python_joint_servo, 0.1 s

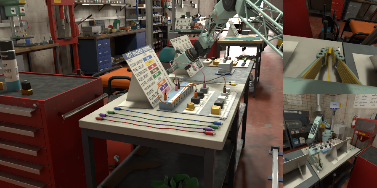R joints 53 60 70 76 40 -110, 881 -783 887, 79 -2 -61, -2 -100 0, 15. Torso joints 46. Base. Camera 231 980 1315, 40 -87 -28, -91 -41 -3
arm.servo_j([0.926, 1.042, 1.229, 1.327, 0.692, -1.919])
arm.gripper.move(0.015)
torso.move(0.046)
base.move(0.000, 0.000, 0.000)

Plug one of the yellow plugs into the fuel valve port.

arm.servo_j([0.924, 1.043, 1.227, 1.317, 0.691, -1.908])
arm.gripper.move(0.000)
